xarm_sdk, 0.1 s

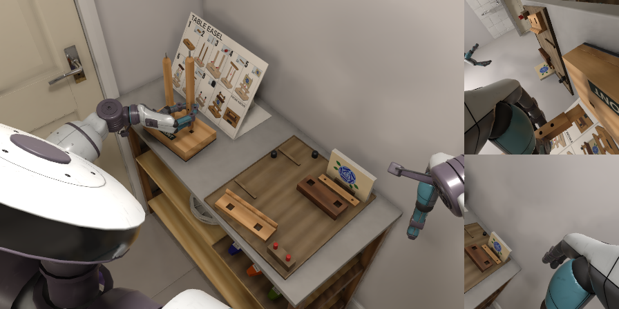R 576 -387 422, 0 0 -100, 100 0 0, 119, tips 21 -14 152, 30 130 154, 6 130 155. L 780 353 154, 97 -22 -10, 22 98 0, 14, tips 22 -40 153, 30 -75 154, 5 -75 154. Base. Camera -27 -307 1129, 55 34 -76, 52 -86 0
right.set_servo_cartesian([575.6, -387.0, 421.6, 180.0, -0.1, 90.0])
right.set_gripper_position(850)
right.move_thumb(21.3, -13.6, 151.9)
right.move_index(29.9, 129.6, 153.6)
right.move_middle(5.7, 130.3, 154.5)
left.set_servo_cartesian([780.4, 352.7, 153.9, 179.7, 84.0, 167.1])
left.set_gripper_position(102)
left.move_thumb(21.8, -40.3, 152.8)
left.move_index(29.9, -75.1, 154.4)
left.move_middle(5.4, -74.9, 154.1)
base.move(0.0, 0.0, 0.0)

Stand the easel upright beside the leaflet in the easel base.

right.set_servo_cartesian([575.7, -387.2, 421.4, 180.0, 0.0, 90.0])
right.move_thumb(21.2, -13.5, 151.9)
left.set_servo_cartesian([779.3, 351.4, 144.9, 174.9, 86.1, 162.6])
left.set_gripper_position(4)
left.move_thumb(23.6, -61.3, 145.7)
left.move_index(29.5, -62.7, 150.1)
left.move_middle(5.8, -68.0, 151.1)
